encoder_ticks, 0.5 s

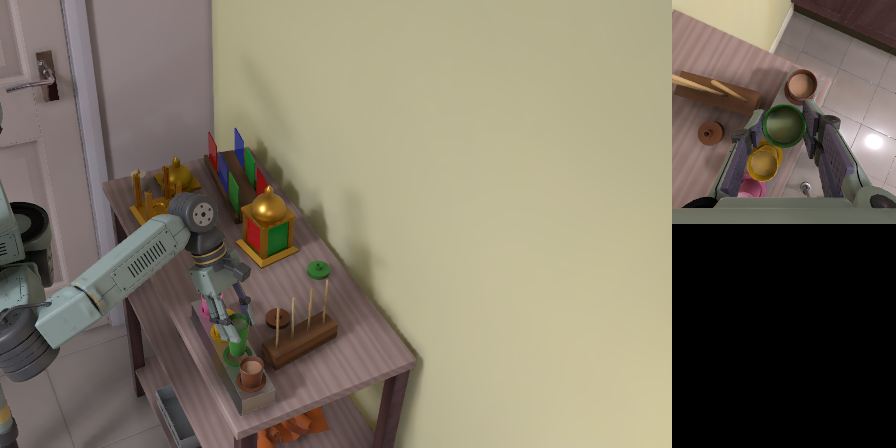R joints 105 108 -64 119 -88 99 82, 550 -335 141, 19 -40 -90, -91 -42 0, 44. Torso joints 575. Base. Camera 117 -1295 1288, 42 64 -64, 87 -49 8
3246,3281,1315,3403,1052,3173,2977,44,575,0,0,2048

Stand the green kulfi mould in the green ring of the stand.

3249,3261,1285,3434,1025,3154,2997,40,575,0,0,2048
